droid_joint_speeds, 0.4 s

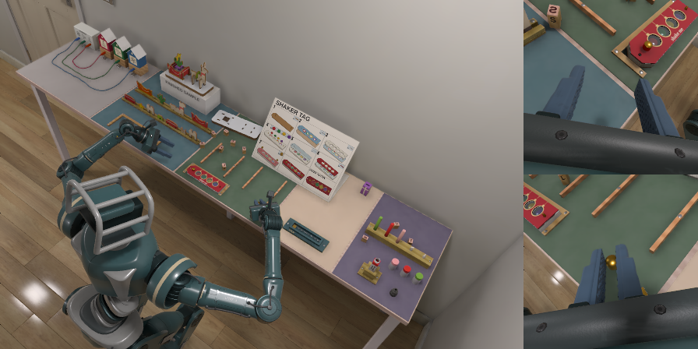R joints 68 68 -57 107 -80 49 -17, 537 -226 88, 55 63 -54, 75 -66 0, 13. L joints 47 58 -27 99 -81 69 -31, 537 252 75, 45 -68 -58, -84 -55 0, 55. Torso joints 246. Base. Camera -359 -724 1518, 55 31 -77, 57 -82 8

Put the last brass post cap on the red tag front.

[0.08, -0.59, -0.16, -0.17, -0.02, 0.09, -0.21, 1.00, 0.00, 0.00, 0.00, 0.00, 0.00, 0.00, 0.00, 0.50, -0.001, 0.000, 0.000, 0.000]
